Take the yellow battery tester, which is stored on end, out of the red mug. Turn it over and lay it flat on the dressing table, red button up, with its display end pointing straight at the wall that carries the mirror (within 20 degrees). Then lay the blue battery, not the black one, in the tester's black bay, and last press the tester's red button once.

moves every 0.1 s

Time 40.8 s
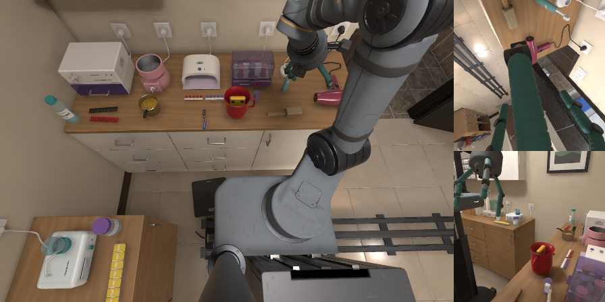C567 R579634379552581528452501588128e558539315

hold
B500505500
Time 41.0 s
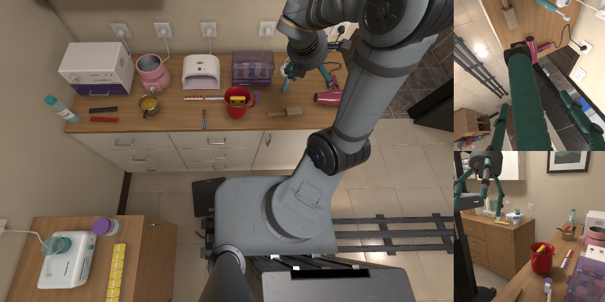C567 R579634379552581528452501588128e558539315

B500518500
B500534500
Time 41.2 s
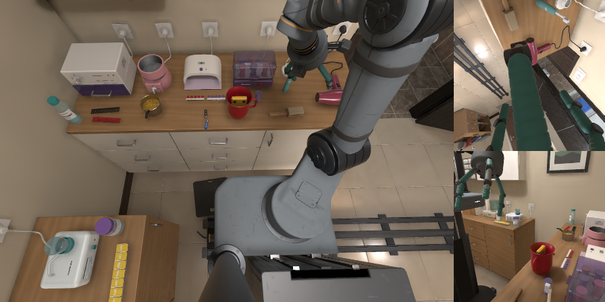C567 R578634379552581528452500588128e558539315

B500546500
B500550500
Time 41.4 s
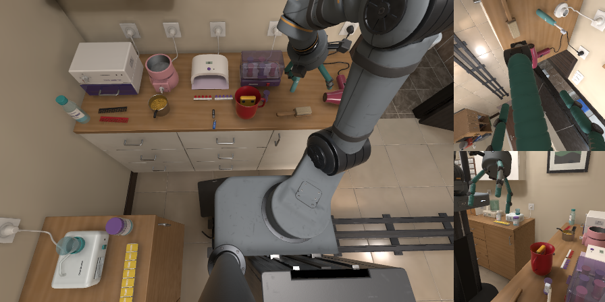C567 R579634379552581528452500588128e557539315

B500546500
B500534500
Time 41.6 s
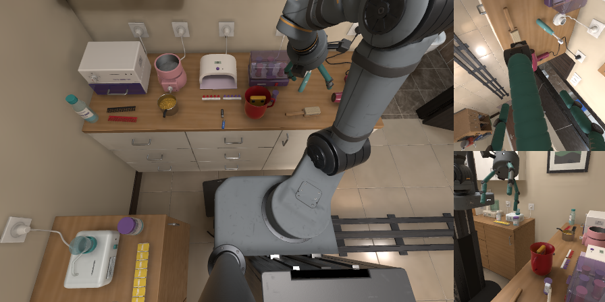C567 R579634379552580528452501588128e561539315

B500516500
hold
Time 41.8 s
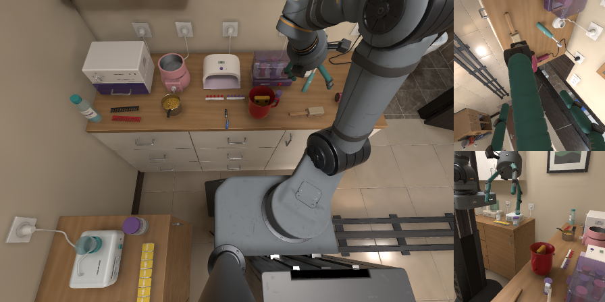C567 R579634379553580528452501588128e559539315

hold
R498505502500501506460 B500501500
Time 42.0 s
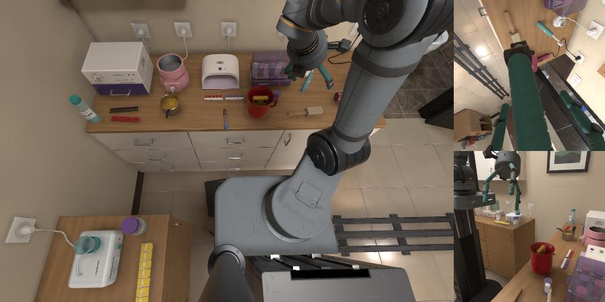C567 R579634379552581528452501588128e557539315

R489509505500501511460
R484513508500502517460
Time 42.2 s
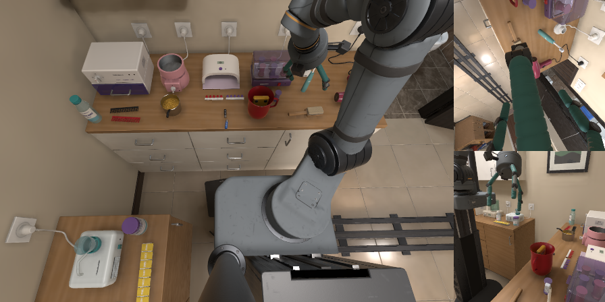C567 R576637381543586527453496588120e560539315

R484516510500503521460
R485520512500503524460
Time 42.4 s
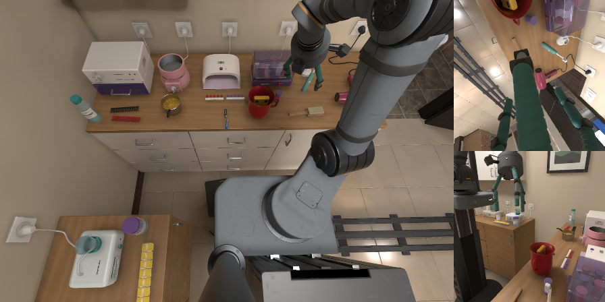C567 R572641383530592526457489590103e561539316

R480523515501504524460
R473528519501507521460
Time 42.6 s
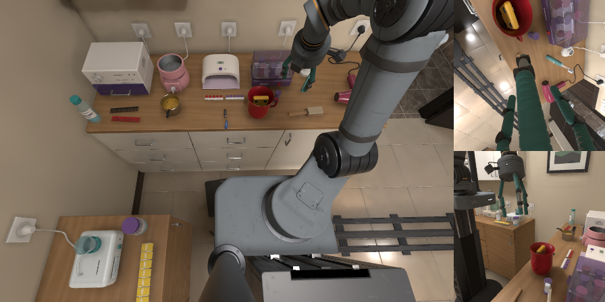C567 R567646386514596525464481591085e564541319

R468533522501509518468
R467537523500511512500
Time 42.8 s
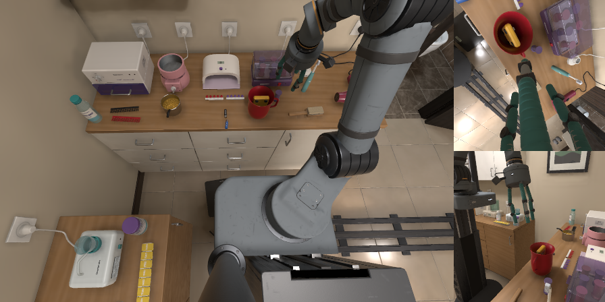C567 R561654391505597524473478594067e564544326

R468538522497513507500
R467538521492513505500
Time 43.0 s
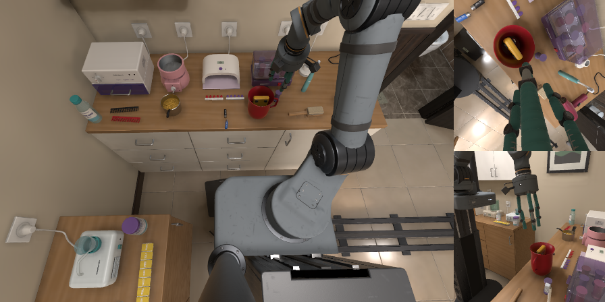C567 R554662396503598520483481597057e560549335

R468538519488512505500
R473536516487510504500
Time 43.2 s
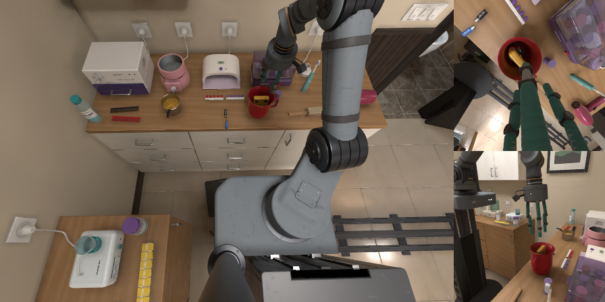C567 R549668399502599512491488599057e556556346

R479533512488508503500
R488529506493505502500
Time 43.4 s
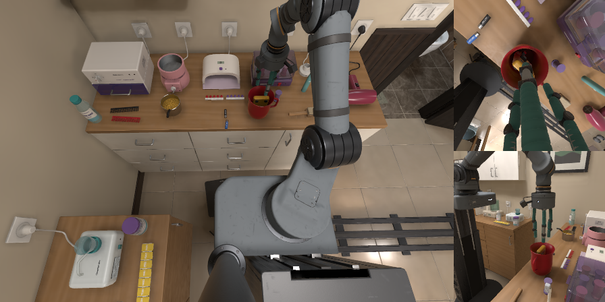C567 R543678402500600500498500600057e552564355

R496524502
R500513500
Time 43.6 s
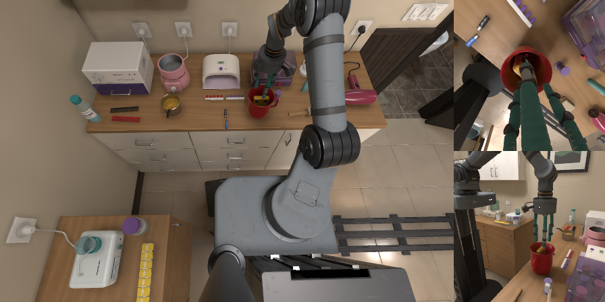C567 R543682402500600500499500600057e551569359

hold
R500500500
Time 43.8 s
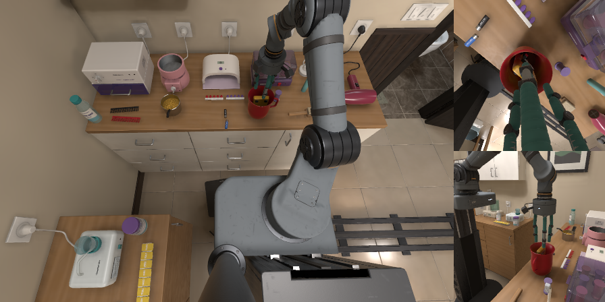C567 R543682402500600500499500600057e550569359

hold
R500501499
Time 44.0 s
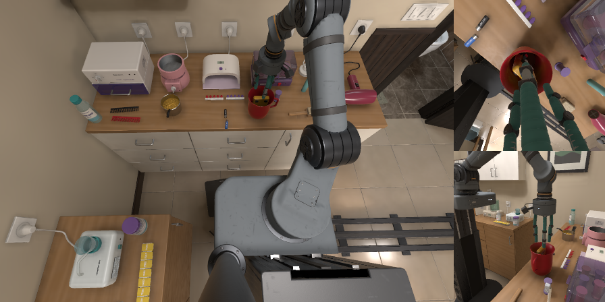C567 R543683402500600501499499600057e551569359

R499508498499499500500
R499516498
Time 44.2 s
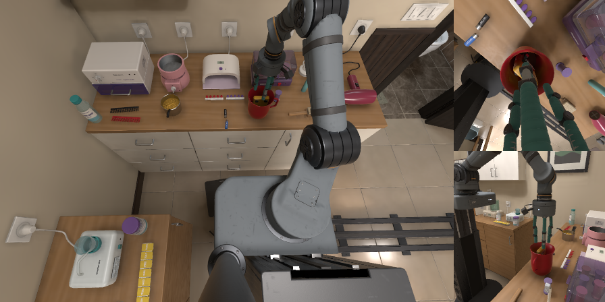C567 R543685402500600500498500600057e550570360

R499521499
R499523500
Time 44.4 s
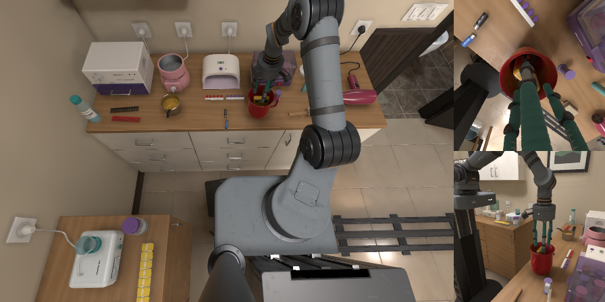C567 R542690401500600499498501600057e550573361

R500522500
R500519500501500500500
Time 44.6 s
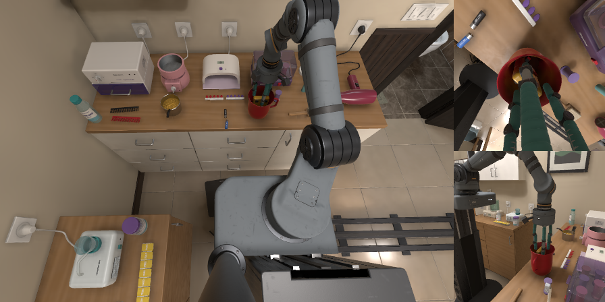C567 R542694401500600499498501600057e550576363

R500511500
hold
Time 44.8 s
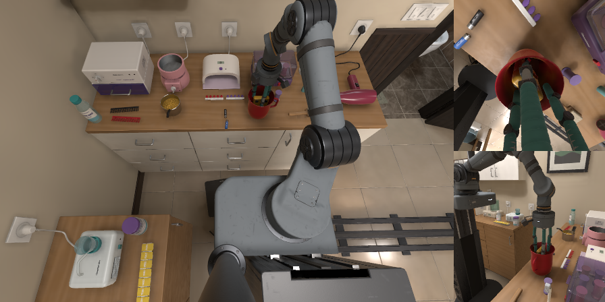C567 R542696401500600500498500600057e549578363

R500500500
R500500500500500500464
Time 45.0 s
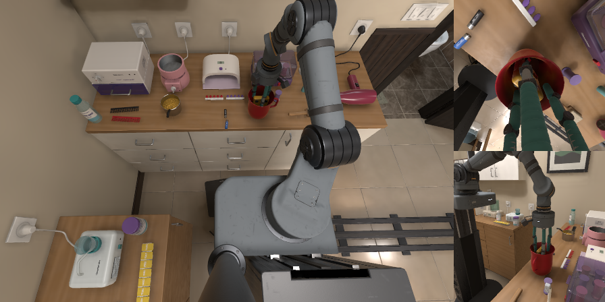C567 R542696401500600500498500600057e549578364

hold
hold
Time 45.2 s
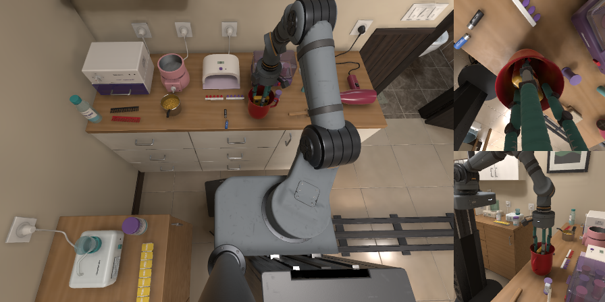C567 R542696401500600500498500600050e549578363

hold
hold
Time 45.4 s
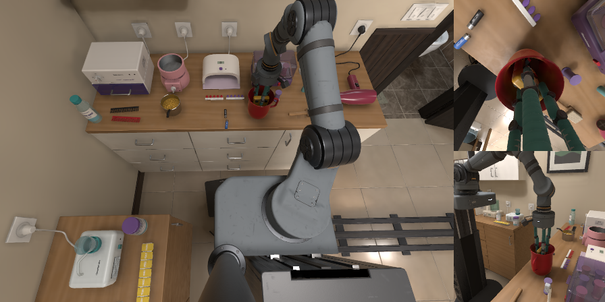C567 R542696401500600500498500600034e549578364

hold
hold
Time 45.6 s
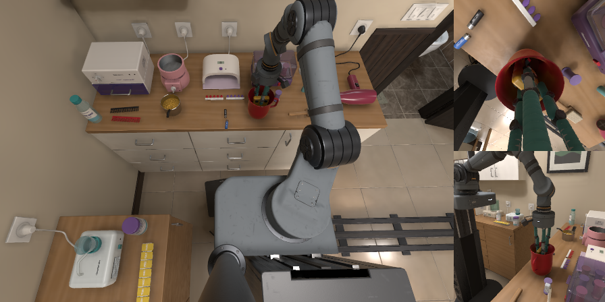C567 R542696401500600500498500600033e549578364

hold
hold
hold
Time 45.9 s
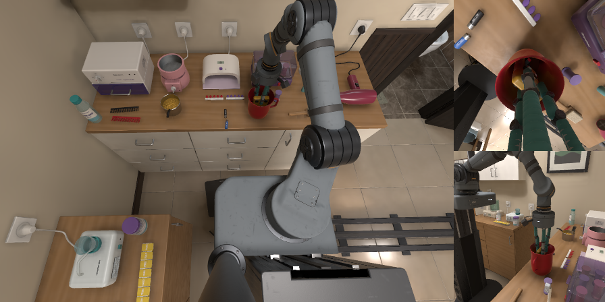C567 R542696401500600500498500600033e549578364

R500484500
R500468500
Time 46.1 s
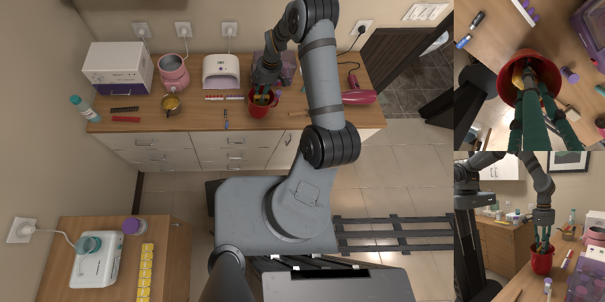C567 R542692401500600500498500600033e550576362

R500457499
R500452499
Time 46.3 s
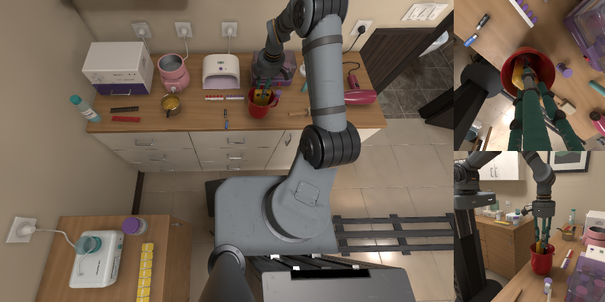C567 R542682401500600501498499600033e550570359

R500449500
R499450500
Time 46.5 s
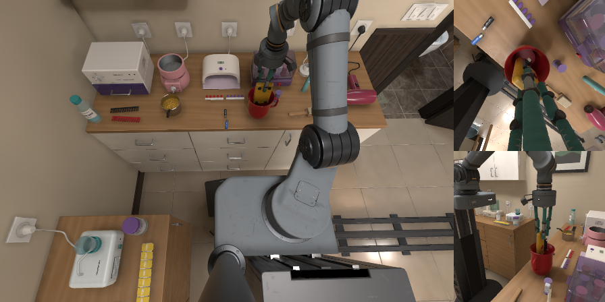C567 R542674401500600501498499600033e551563355

R494451498502500500500
R486455495506500500500
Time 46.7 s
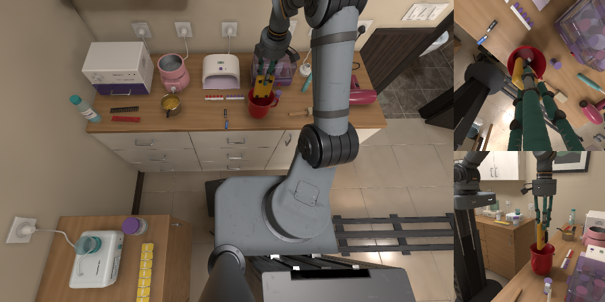C567 R541661401500600503498497600033e551558350

R473465490512500500500
R463477487516500500500
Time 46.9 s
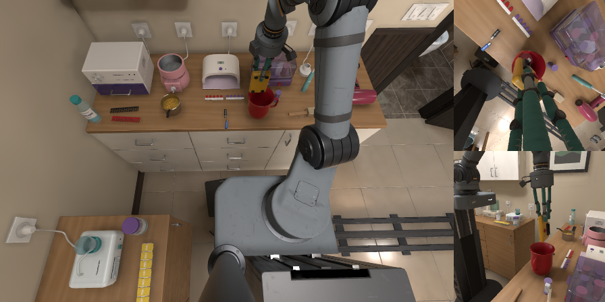C567 R534654399500599515498485599033e549551342

R460490486517500500500
R462498487516500500500e486488472
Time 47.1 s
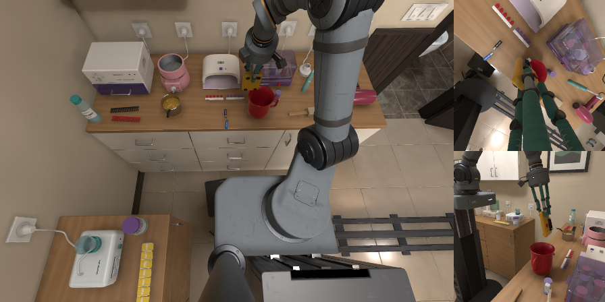C567 R525653396500596528497472596033e546546334

R467507489514501501500e486496482
R472513490512501501500e487503489
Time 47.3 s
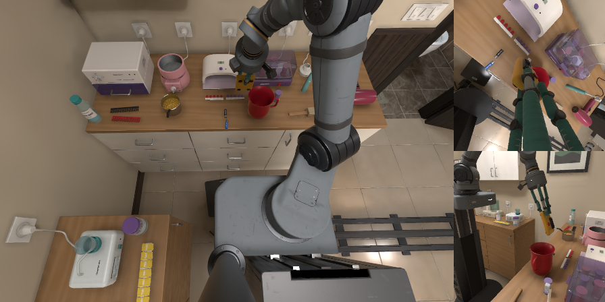C567 R519654394500592538498462592033e542545330

R475516490510501501500e489512492
R475519490510500501500e487519492
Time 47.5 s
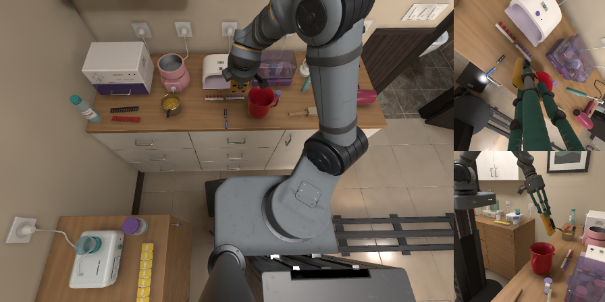C567 R514657392500590544498456590033e540548328

R475524490511500501500
R474528491512501501500e479532487
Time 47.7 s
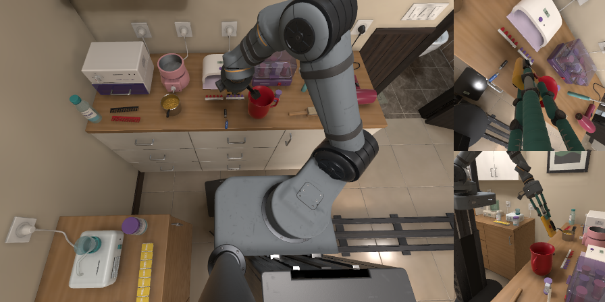C567 R507664390500585553498447585033e536553326

R471532490514501501500e471541485
R467535489515500501500e467547482
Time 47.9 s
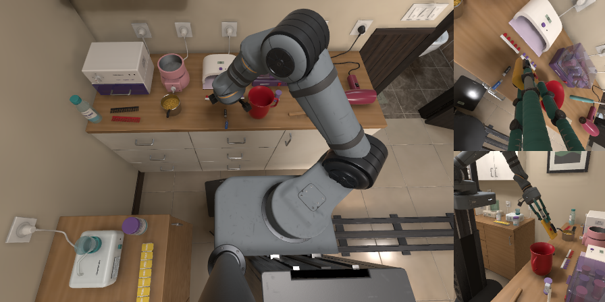C567 R500672387500578562498438578033e529562323

R464537488516500501500e463552480
R465537488517500501500e459555481
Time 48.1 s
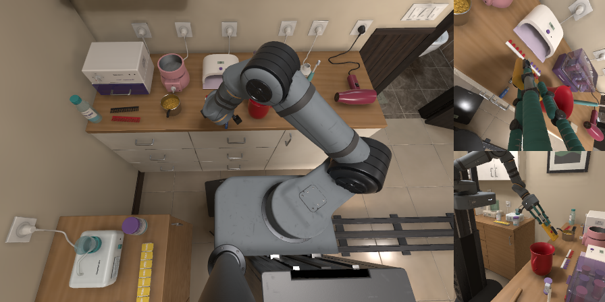C567 R492680385499570571498429570033e521573319

R466537488517500501500e452557485
R465538489516500501500
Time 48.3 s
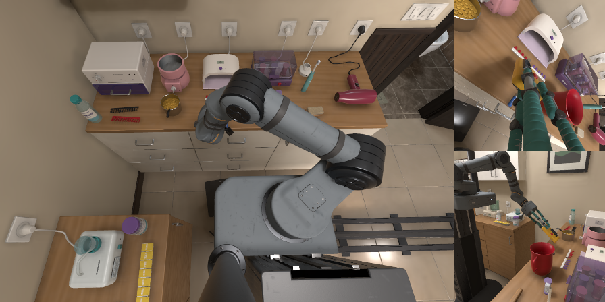C567 R487686383498563577499423563033e511585316

R465538489516501501500
R466536488517501501500
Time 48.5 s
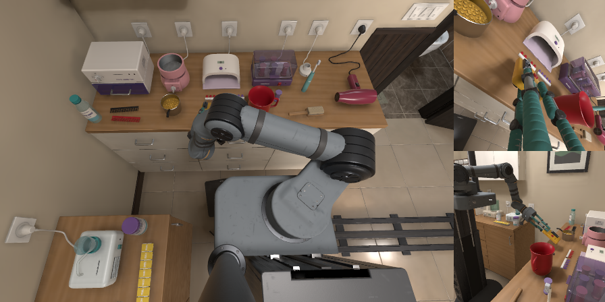C567 R477696379499551586500414551033e501599312

R471531489515500500500
R477526491512500500500
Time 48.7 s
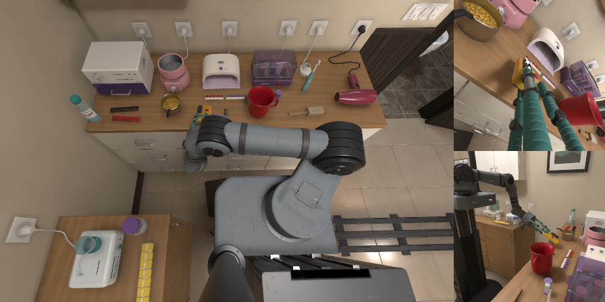C567 R471702377499542591499409542033e494614308

R488515495
R497505499502500500500
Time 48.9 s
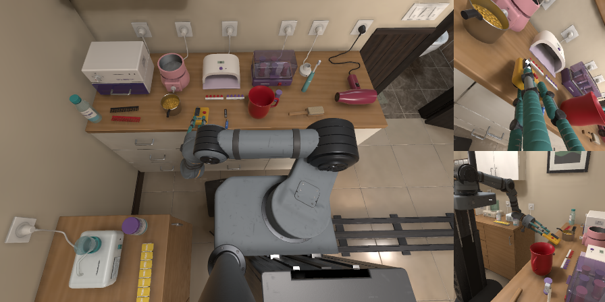C567 R469705376498538592500408538033e492622305

hold
hold
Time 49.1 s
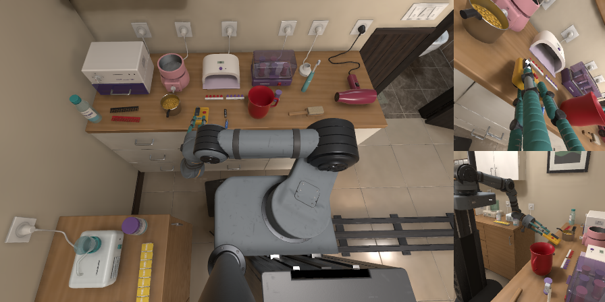C567 R468705376498538592499408538033e491622306

R500500500501500500500
hold
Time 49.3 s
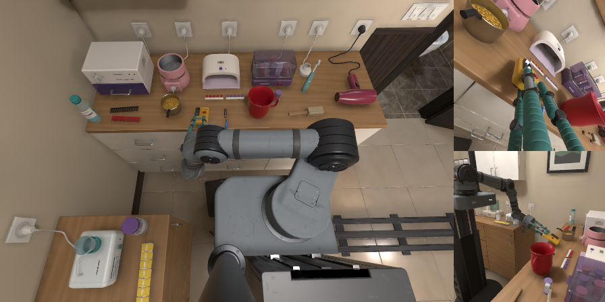C567 R468705376498538593499407538033e491622306

R500502500
R501507500
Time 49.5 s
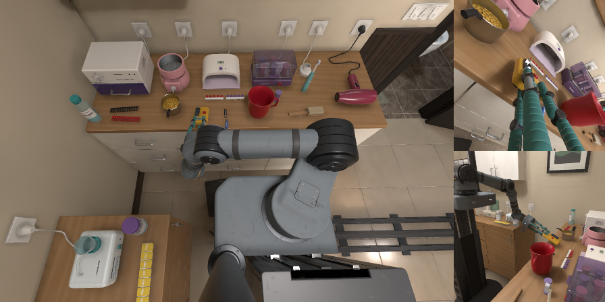C567 R468705376498538593500407538033e491623306

R501511500
R500512500
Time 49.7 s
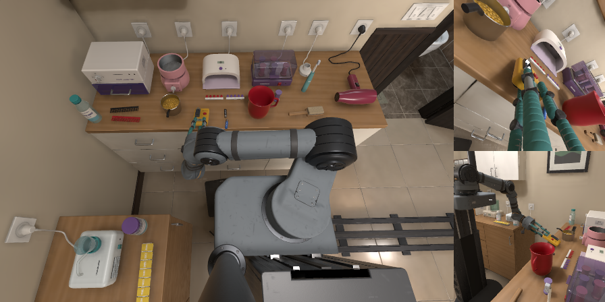C567 R468708376498538593500407538033e491625306

R500510500500500500517
hold
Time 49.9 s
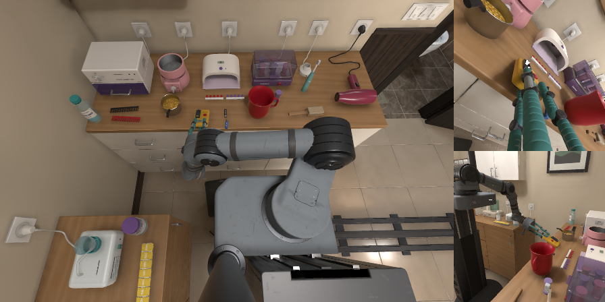C567 R469710376499537593500407537037e491627306

hold
hold
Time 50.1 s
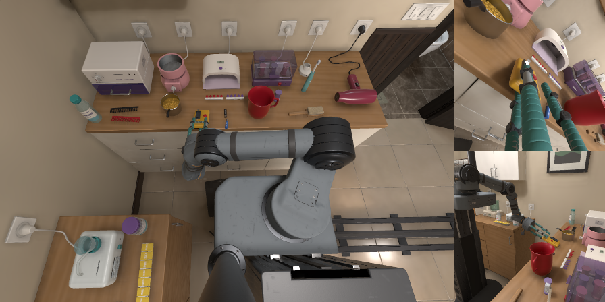C567 R469710376499537593500407537049e490628306

hold
hold
R500501500500500500520
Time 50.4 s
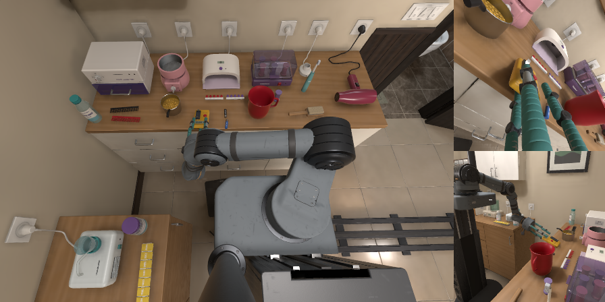C567 R469710376499538593500407538050e491627306

R500503499
R500507499
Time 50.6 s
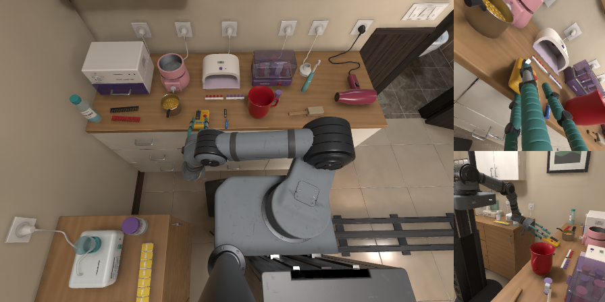C567 R468711376499538593500407538052e490628306

R499512498
R499515498
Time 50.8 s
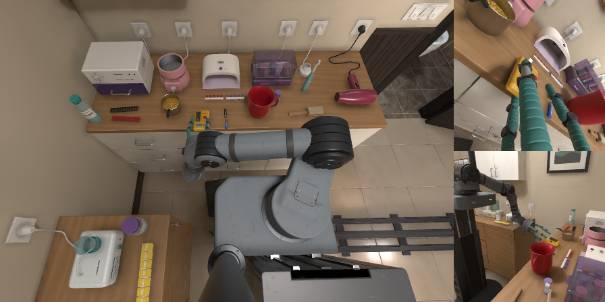C567 R468713376499537593500407537070e490631306

R500516498
R500515499
